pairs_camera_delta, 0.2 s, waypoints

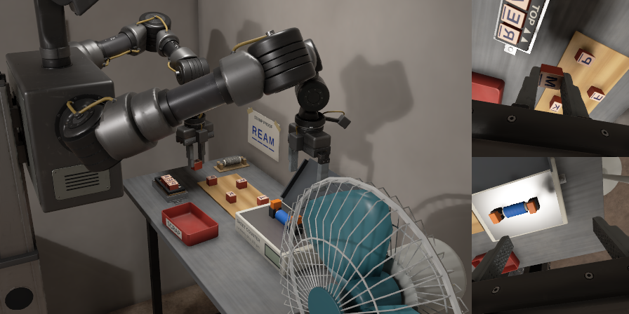R 169 46 1313, 0 91 40, 44 36 -82, 110. L -123 13 1706, 1 91 41, 77 -27 58, 29. Camera 816, 0 -91 -40

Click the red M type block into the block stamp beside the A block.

R: position x=+0 y=+0 z=+1 rotation rx=+0.0 ry=+0.0 rz=-0.1 | L: position x=-60 y=-8 z=+24 rotation rx=-0.5 ry=+5.7 rz=+3.0 grip=-29
